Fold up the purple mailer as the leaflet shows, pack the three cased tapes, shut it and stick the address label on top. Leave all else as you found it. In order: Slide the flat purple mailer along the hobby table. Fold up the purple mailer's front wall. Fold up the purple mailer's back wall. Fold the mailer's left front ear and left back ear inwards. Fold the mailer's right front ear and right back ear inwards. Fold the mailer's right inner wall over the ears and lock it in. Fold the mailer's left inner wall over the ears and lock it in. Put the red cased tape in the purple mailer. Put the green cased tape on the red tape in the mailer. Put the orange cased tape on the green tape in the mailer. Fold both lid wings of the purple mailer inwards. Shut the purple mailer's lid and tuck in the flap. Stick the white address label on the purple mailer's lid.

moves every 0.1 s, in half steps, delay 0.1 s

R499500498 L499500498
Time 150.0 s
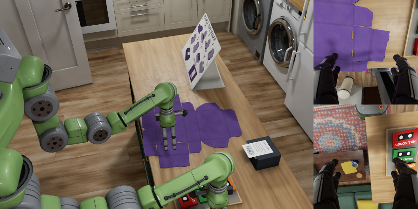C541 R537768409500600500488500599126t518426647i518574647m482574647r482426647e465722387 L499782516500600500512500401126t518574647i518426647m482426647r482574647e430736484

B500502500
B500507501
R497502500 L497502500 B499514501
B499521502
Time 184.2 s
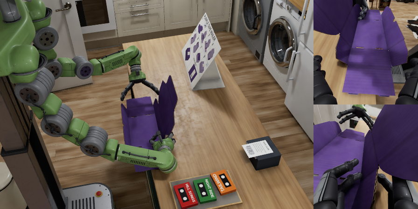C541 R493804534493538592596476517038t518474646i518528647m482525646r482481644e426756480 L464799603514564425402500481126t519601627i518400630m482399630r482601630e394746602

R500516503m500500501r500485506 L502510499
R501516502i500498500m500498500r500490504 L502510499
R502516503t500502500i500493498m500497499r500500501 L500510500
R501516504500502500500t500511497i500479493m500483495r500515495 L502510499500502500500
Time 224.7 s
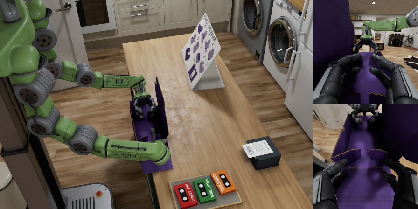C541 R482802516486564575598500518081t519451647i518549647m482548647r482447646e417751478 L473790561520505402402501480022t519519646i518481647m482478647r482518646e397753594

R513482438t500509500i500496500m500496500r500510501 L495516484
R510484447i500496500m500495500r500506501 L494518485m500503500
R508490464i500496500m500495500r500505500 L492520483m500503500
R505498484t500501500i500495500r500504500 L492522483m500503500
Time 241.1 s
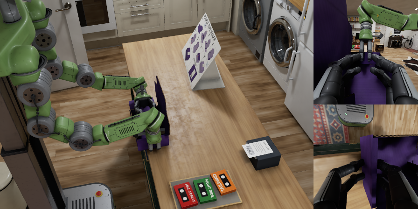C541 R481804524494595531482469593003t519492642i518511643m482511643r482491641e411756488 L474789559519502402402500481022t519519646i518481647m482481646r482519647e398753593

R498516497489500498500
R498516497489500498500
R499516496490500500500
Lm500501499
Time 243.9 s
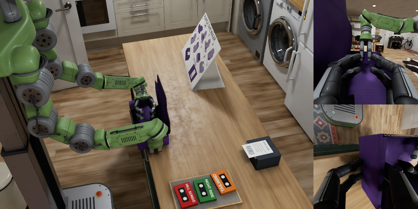C541 R481804524489585552483447583010t518487642i518514644m482514644r482487642e412756485 L474789559520502402402497480022t519519646i518481647m482481646r482519647e398753593

R499504496500500500500t500493504i500503502m500503502r500494504
R499502498490500497500t500500502i500494500m500494500r500503501
R499502498485500496500t500510498i500482494m500482494r500515495
R498502497483500498500t500522490i500467483m500467483r500531484 Lm500500501
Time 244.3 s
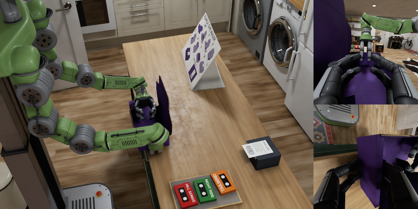C541 R481804524489584553483446583015t518484645i518515645m482515645r482484645e412756485 L474789559519502402402497480022t519519646i518481647m482481646r482519647e398753593

R499502498485500496500t500524486i500467479m500467479r500535478
R502502499488500497500t500522487m500469480
R502502499488500497500t500521488i500469480
R499502498489500498500m500469480r500535477 Lm500501500
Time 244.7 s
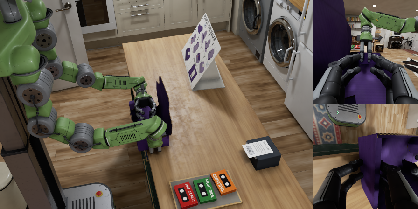C541 R481804524491590543482456588005t518488643i518510643m482510643r482487644e411756486 L475789559519502402402497481022t519519646i518481647m482481647r482519647e398753593

R499502498492500499500
R499502498494498499500t500521488
R499504498497500500500
R500504497497500500500 Lm500500499
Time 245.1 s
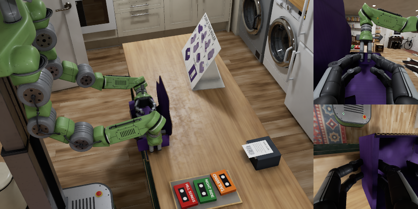C541 R481804524492593536481464591004t518488643i518509643m482509643r482488644e411756488 L474789559519502402402498481022t519519646i518481647m482482647r482519647e398753593

R499504498494500499500
R499506498492500499500
R499506498492500499500 Lm500499500
R499508498490500497500i500471482m500471482
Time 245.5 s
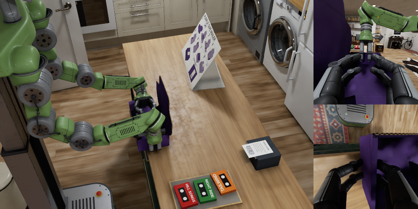C541 R481805524493595530481469593004t518488643i518509642m482509642r482488643e411756489 L474789559519502402402498481022t519519646i518481647m482482646r482519647e398753593

R499508498489500498500
R499510498489500498500
R499510498490498500500 Lm500499500
R499510498494500499500
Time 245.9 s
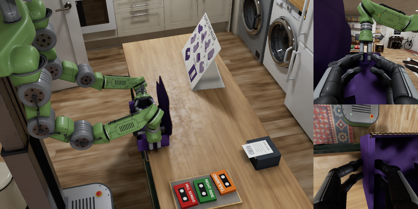C541 R481805524495597522480478595004t519488643i518508642m482508642r482488643e411756490 L474789559519502402402498481022t519519646i518481647m482481646r482519647e398753593

Ri500472484m500472484 Lm500499501
hold
hold
R499510498496500501500t500516491i500480490m500479490r500527483
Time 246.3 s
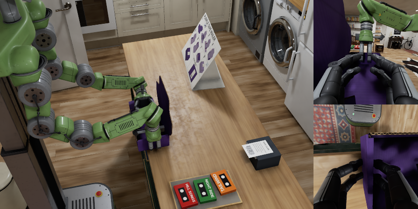C541 R481805524496598520480479596003t519488643i518508641m482508641r482488643e411756490 L474789559519502402402498480022t519519646i518481647m482480647r482519647e398753593

R499512498492500499500t500512495i500486495m500486495r500521489
R499512498489498498500t500509496i500491497m500490497r500517491
R499512498489498498500t500506497i500493498m500493498r500514493 Lm500501499
R498512501489500498500t500504499i500495499m500495499r500511495
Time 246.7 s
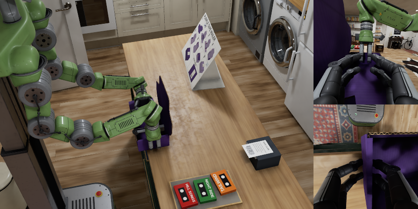C541 R481805524497599515480485597004t519488643i518509642m482509643r482489643e411756491 L474789559519502402402498480022t519519646i518481647m482480647r482519647e398753593

R498512501489500498500t500503499i500496499m500496499r500509496
R498512501489500498500t500502499i500497499m500497499r500508496
R498512501490500500500i500497499m500497499r500507497
Rt500501500i500498500
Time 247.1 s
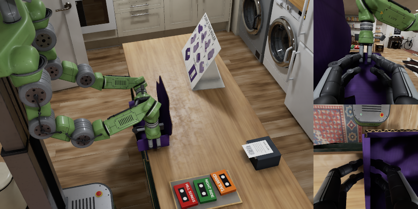C541 R482805524499600505480495598005t519488643i518510643m482510643r482489642e411756493 L474789558519502402402497481022t519519646i518481647m482481646r482519647e398753593

Rt500501500m500498499r500506498
hold
R497510500500498500500t500501500m500498500r500505499
Ri500498499 Lm500500501
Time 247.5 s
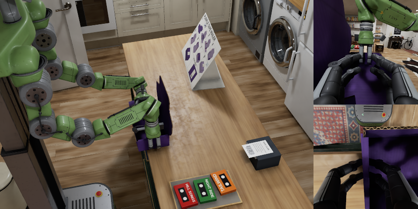C541 R482806524499600503480496598006t519488644i518510644m482510643r482489642e411756493 L474789559519502402402497480022t519519646i518481647m482481646r482519647e398753593

Rm500498500
Rt500502499i500497499m500497499r500507498
R499510498t500503499i500496499m500496498r500508497
R499512498
R497514500
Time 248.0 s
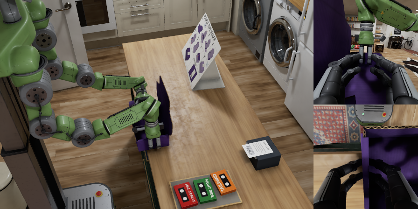C541 R482806524499600503479497598006t519488644i518510644m482510643r482489643e411756493 L474789559519502402402497480022t519519646i518481647m482481647r482519647e398753593

R497516500i500496498 Lm500500499
R499518498
R499518498
R499516498
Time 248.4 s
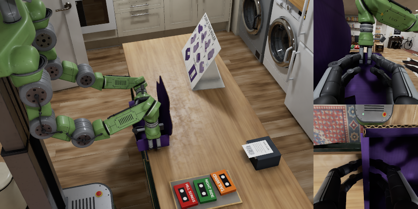C541 R482807524499600503479497598006t519488644i518510643m482510643r482489642e411756493 L474789559519502402402497481022t519519646i518481647m482481646r482519647e398753593

R496516498i500496499
R496518498
R498518497
R498518497
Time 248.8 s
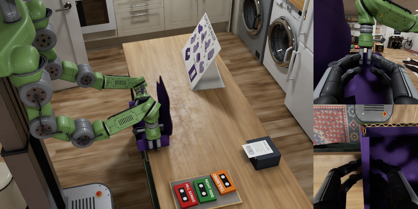C541 R482808524499600503479497598006t519488644i518510643m482510643r482489642e410756493 L474789559519502402402498481022t519519646i518481647m482481646r482519647e398753593

hold
hold
R498512497t500501500i500498500m500498500r500504499 L497502502499500506500m500500501
R498508497t500501500i500499500m500500501r500501500 L494502512499498508500
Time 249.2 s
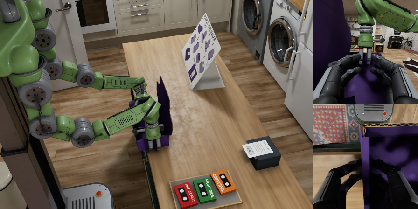C541 R482808524499600503479497598006t519488644i518510643m482510643r482489642e411756493 L474789559519502402402497481022t519519646i518481647m482481646r482519647e398753593

R499504496t500499500i500501500m500501500r500499500 L492502519
R499502496t500498500i500502500m500502500r500498500 L491502524
R499498496t500498500 L490502527500500503500m500499500
R500496497 L491504524
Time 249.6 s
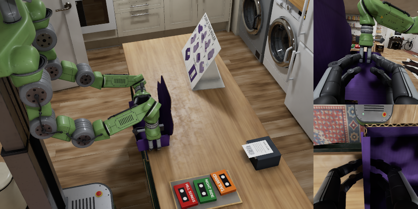C541 R482808524499600503479496598009t519487644i518512643m482512644r482487643e411756493 L473788563521503402402495479022t519519646i518481647m482482647r482519647e397752594

R500494497 L494506515499500498500
R499494496r500501500 L494506505499500496500
R499496496i500499499m500499499 L494508499501502494500m500499499
R499496496 L496508498501502494500
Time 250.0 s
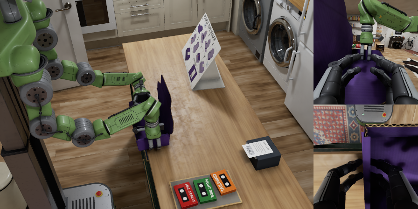C541 R482806524499600503479496598011t519486644i518513644m482513644r482487643e411756493 L472788568521503402402497479022t519519646i518481647m482481647r482519647e397752596

hold
hold
Ri500498499
Rm500498499
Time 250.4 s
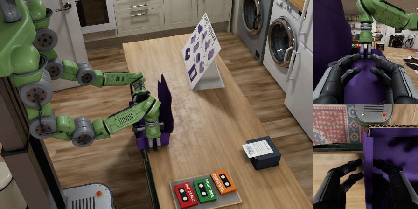C541 R482806524499600503479497598012t519486644i518513643m482513643r482487643e411755493 L472789568521504402402500479022t519519646i518481647m482481646r482519647e397752596

hold
Lm500500501
Ri500498499 L497508492
L499512488
L498514484
Ri500498500 L497516480
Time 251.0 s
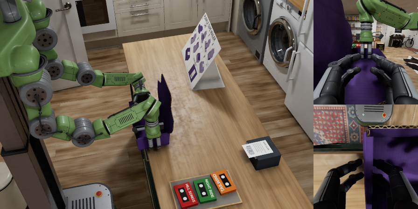C541 R482806524499600503479497598011t519486644i518513643m482513643r482487643e411755493 L473789568521504402402500479022t519519646i518481647m482481647r482519647e397752596

L497516480
Rm500498500 L498516477
Ri500497499 L498516477r500501500
L497514480m500499500
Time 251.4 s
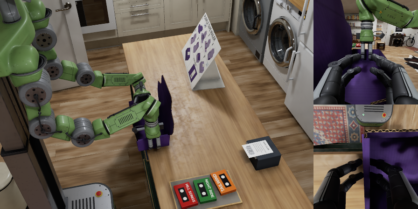C541 R481806524499600503479496598011t519486644i518513644m482513643r482487643e411755493 L474789565521506402402501479022t519519646i518481647m482481647r482518646e397753595

L495514484
Rm500498499 L495512486
L494510489
L496506491m500499499
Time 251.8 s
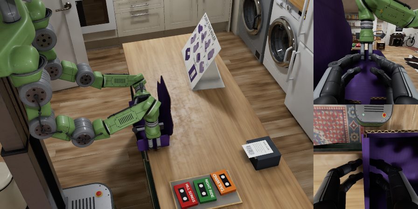C541 R482806524499600503479496598011t519486644i518512643m482512643r482487643e411755493 L474789563521506402402500479022t519519646i518481647m482481647r482519647e397753594

L495506494
hold
hold
hold
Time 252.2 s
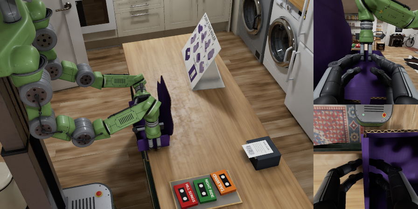C541 R482806524499600503479496598010t519486644i518512643m482512643r482487643e411755493 L474789563521505402402500479022t519519646i518481647m482481646r482519647e397753594

R499498496511500502500t500499500i500499499m500499499 L496508495495500504500m500499501
R501494494524500505500m500500499r500499500
R501492492528500507500t500499500i500500499 L497510492496500505500m500499501
R501492492528500507500t500499500i500500499m500501499r500499499 L497510492495502506500
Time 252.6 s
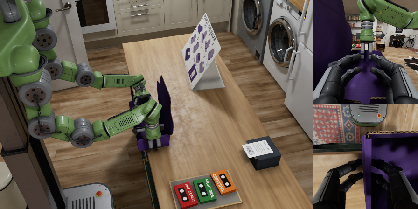C541 R482804524496599514479485597012t519485644i518513643m482513643r482486643e411755492 L474789563521504402402499479022t519519646i518481647m482481647r482519647e397753594

R502494493526500505500t500499500i500500499r500499500
R502496493526500505500t500499500i500500499m500501500
R501498492526500505500t500499500
R501500492524500505500m500499500
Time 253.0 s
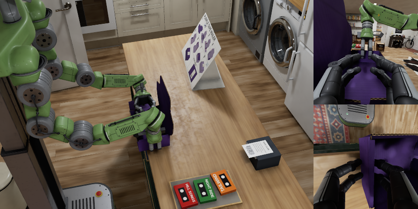C541 R481802523492593536481463591016t519484644i518515643m482516643r482485643e411755487 L474789563521504402402498479022t519519646i518481647m482481647r482519647e397753594

R501504492521500504500 Lm500499500
R502504493518500504500t500495503i500505503m500505503r500494504
R502504493t500499501i500500502m500500501r500499502
R501504494500500500500t500506499i500491498m500491498r500508498
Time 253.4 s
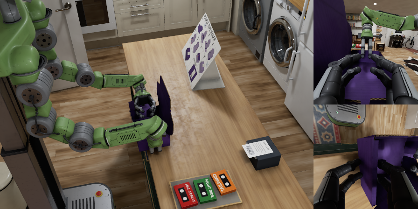C541 R482802523490588547482452586022t519481646i518519645m482519645r482483645e412755486 L474789563521504402402498479022t519519646i518481647m482481647r482519647e397753594

R500504497494500499500t500517493i500475489m500475489r500524489 Lr500499501
R500504497492500499500t500519492i500472486m500472486r500526487
R500504497492500499500t500519490i500470482m500469482r500529483
R500504497492500499500t500519489i500467479m500467479r500532480
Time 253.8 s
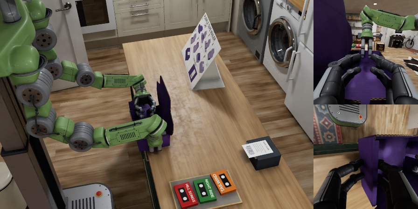C541 R482803523491590542481457588005t519490643i518512643m482512643r482490643e412755486 L474789563521504402402498479022t519519646i518481647m482481647r482519648e397753594

R500504497493500498500 Lr500500499
R500504497494500499500
R500506497494498499500t500517490
R500506497494498499500
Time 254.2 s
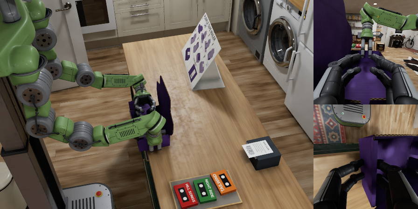C541 R482803523492593537481462591004t519491642i518511643m482511643r482490643e411755487 L474789563521504402402498479022t519519646i518481647m482481647r482519647e397753594

R500506497496500501500m500468480
R500506497494500499500 Lm500498499
R500508497493500498500
R500508497492500499500
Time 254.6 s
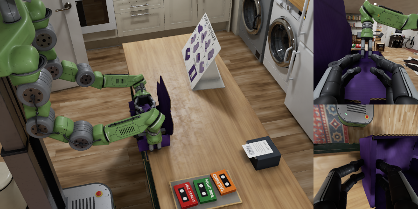C541 R482803523494595531480468593004t519491642i518511642m482511643r482490643e411755488 L474789563521504402402498479022t519519646i518481647m482481646r482519647e397753594

R500508497490500500500i500469481r500531479
R500510497489500498500 Lm500499501
R500510497489500498500
R500512497489500498500i500470482m500470482 Lm500499501
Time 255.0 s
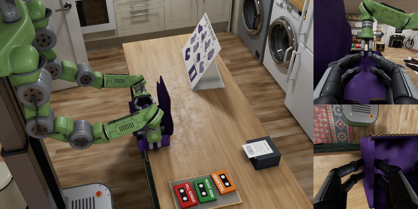C541 R482803523495597523480476595003t519490642i518510642m482510642r482491642e411755489 L474789563521504402402498479022t519519646i518481647m482480646r482519647e397753594

hold
hold
R502514496497500500500t500516491i500474485m500474485r500528482
R500516497493500500500t500511495i500481491m500480491r500521488
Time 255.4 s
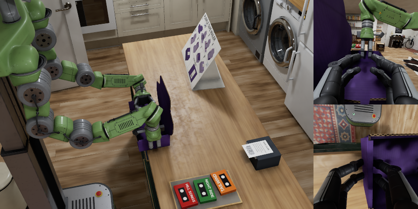C541 R482803523496598520479479596003t519490642i518510642m482510642r482491642e411755490 L474789563521504402402498479022t519519646i518481647m482480647r482519647e397753594

R500518497493500500500t500507497i500486494m500485494r500517492 Lr500501500
R500522497493500500500t500505498i500489496m500489496r500513494
R500524497492500499500t500503499i500492498m500491497r500511495
R500524497492500499500t500501500i500493498m500492498r500509496 Lm500501500
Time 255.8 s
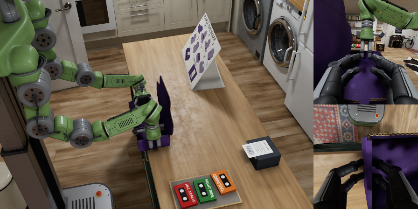C541 R482803523498599514479486597004t519490642i518511643m482511643r482491642e411755491 L474789563521504402402498479022t519519646i518481647m482480647r482519647e397753594

R499524498493500500500m500492498r500505499
R499524498493498500500i500493497m500493497r500503500
R499522498493498500500t500501500i500494498m500493497r500503500
R499518498492500499500i500495498m500495498 Lm500499500
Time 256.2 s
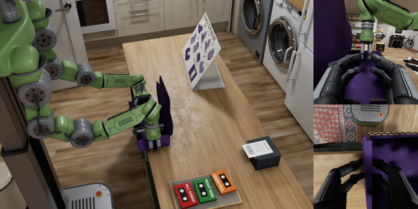C541 R482806523499600509479491597005t519489643i518511643m482511643r482490642e410755492 L474789563521504402402498479022t519519646i518481647m482482647r482520647e397753594

R499516498492500499500t499500500i500496499 Lr500499500
R499516498493500500500m500496499 Lm500498500
R499514498496500501500i500497499
Rt500501499m500497499r500504499
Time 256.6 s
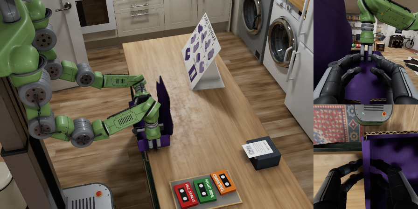C541 R482807523500600504479496598006t518488643i518511643m482511643r482490643e410756493 L474789563521504402402498479022t519519646i518481647m482482646r482519647e397753594

hold
hold
R500502497500500500500 Lm500498500
hold
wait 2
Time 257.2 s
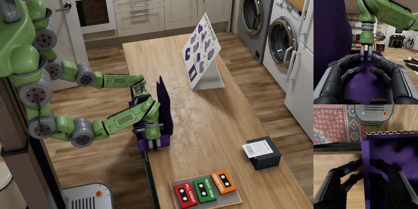C541 R482807523500600503479497598007t518488643i518511643m482511643r482489643e410756493 L474789563521504402402498479022t519519646i518481647m482481646r482519647e397753594

Ri500498499m500498499r500503499 Lm500498501
Rt500501500i500499500m500499500r500501500
Rt500499500i500501500m500501500r500499500 Lr500499500
Rt500498500i500502500m500502500r500498500
Rt500497500i500502500m500502500r500498500 Lm500499500
Rt500497500i500503500m500503500r500497500
R500504497t500491501i500510501m500510501r500490501
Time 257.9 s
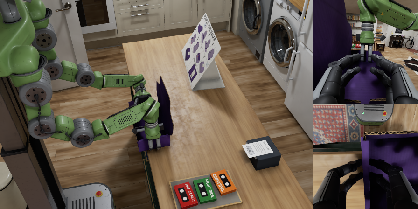C541 R482807523500600503479497598011t518486643i518513643m482514643r482487643e410756493 L474789563521504402402498479022t519519646i518481647m482480647r482519647e397753594

Rt500489502i500515502m500515502r500487502
Rt500490503i500516503m500516503r500488503 Lm500500499
Rt500493502i500514502m500513502r500492502
Ri500509502m500509502
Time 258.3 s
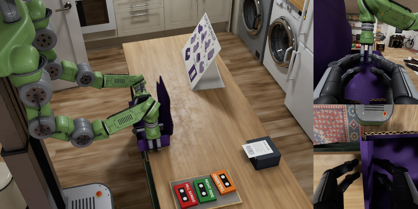C541 R482807523500600503479497598036t518475645i518527645m482528646r482476645e410756493 L474789563521504402402498479022t519519646i518481647m482481647r482519647e397753594

Ri500505501r500498500 Lr500501500
R500502497i500497500m500501500r500498500
R500496497t500499500i500494499m500498500 Lm500498501
R500488497501498502500i500492500m500496500
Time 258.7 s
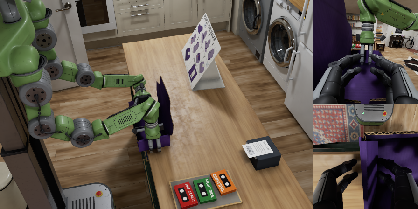C541 R482807523500600503479497598048t518472646i518536647m482537647r482472646e410756493 L474789563521504402402498479022t519519646i518481647m482482646r482519647e397753594

R502482496i500493500m500494500
R502482496i500493499m500495499 Lr500499500
R503480498m500496499
R502484499i500495499
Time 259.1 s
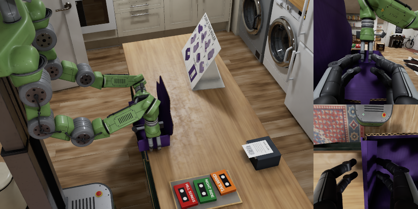C541 R482803523499600504478496598043t518471646i518530647m482531647r482471646e411754493 L474789563521504402402498479022t519519646i518481647m482481647r482520647e397753594

R500494497
hold
hold
R502506496507500502500t500501500i500498499m500499500r500501500 Lm500499500
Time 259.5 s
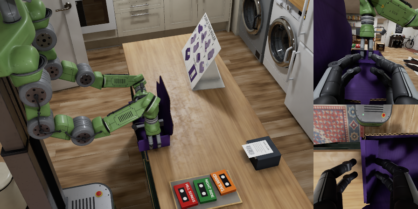C541 R482800524499600504478496598041t518471646i518529647m482530646r482471646e411753493 L474789563521504402402498479022t519519646i518481647m482481647r482519647e397753594

R502510496516500505500t500504500i500499500m500495500r500504500
R502510496521500504500i500500501 L498508494496502505500
R502510496521500504500t500504500i500501500m500501500r500504500
R501510494521500504500t500504500m500502500r500504500
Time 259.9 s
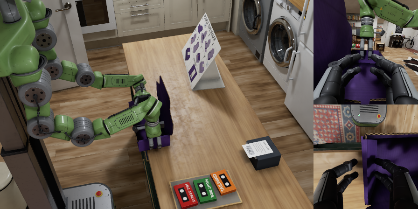C541 R482801524497599516479484596038t518475646i518529647m482527647r482474646e411754491 L474789563521505402402497479022t519519646i518481647m482481647r482519647e397752594

R501510494519500506500t500504500r500504500 L496508495495500504500
R502510496516500505500t500504500r500504500
R502508496515500504500t500504500r500504500
R501506494514500502500t500504500r500504500 L496508495495502504500
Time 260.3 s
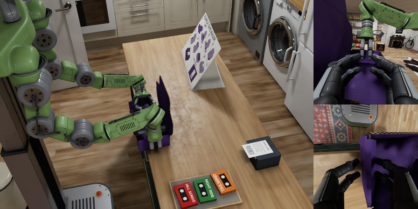C541 R482802524493596527480472594035t518479646i518530646m482530647r482478646e412754489 L474789563521505402402497478022t519519646i518481647m482481647r482519647e397753594

R501506494511500502500t500504500i500500501r500504500
R501506492510500503500t500504500r500504500 Lr500501500
R502506493510500503500t500504500r500504500
Rt500504501i500499500m500499500r500504501
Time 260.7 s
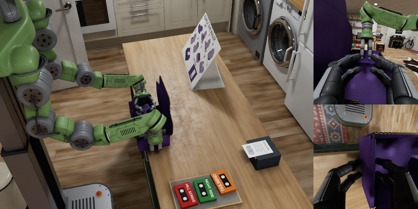C541 R482803523492593536480463591031t518484646i518531647m482531647r482483646e412754487 L474789563521504402402496479022t519519646i518481647m482481647r482519647e397753594

R500504497499500498500t500504501m500499500r500504501 Lm500499499
R500502497494500499500t500501500i500499499r500505500
R500504497494500499500t500506497i500489497m500490498r500508496
R502504499494500499500t500517491i500470490m500471491r500524487 Lr500499500
